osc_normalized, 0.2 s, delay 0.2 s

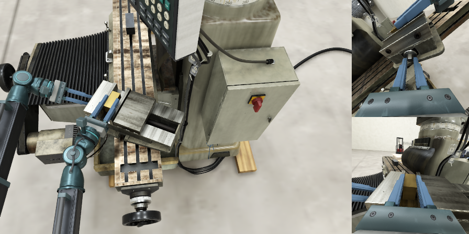R 870 437 103, 95 30 -4, 30 -95 0, 32. L 844 539 30, 51 -79 -34, -82 -33 -46, 17. Camera 584 -29 898, 41 27 -87, 61 -79 5

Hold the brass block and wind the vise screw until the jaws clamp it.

[0.000, -0.001, 0.000, 0.000, 0.000, 0.000, 1.00, 0.002, 0.000, 0.003, 0.219, -0.342, -0.148, 0.18]
